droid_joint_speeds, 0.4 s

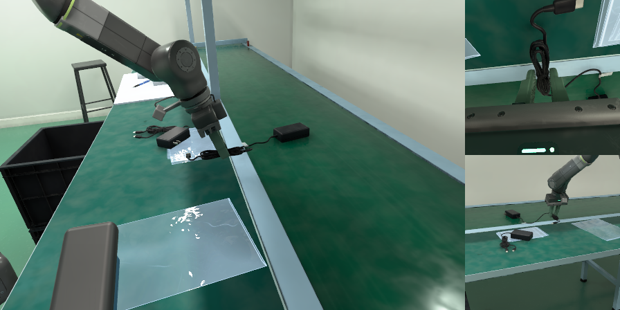R joints 20 45 84 -16 34 38, 591 -293 811, 24 -24 -94, 72 69 0, 20. Torso joints 355. Camera 84 -703 1133, 71 54 -46, 57 -82 -7

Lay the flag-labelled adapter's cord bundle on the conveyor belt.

[0.02, 0.03, -0.07, 0.02, 0.03, -0.04, 0.93, 0.000]
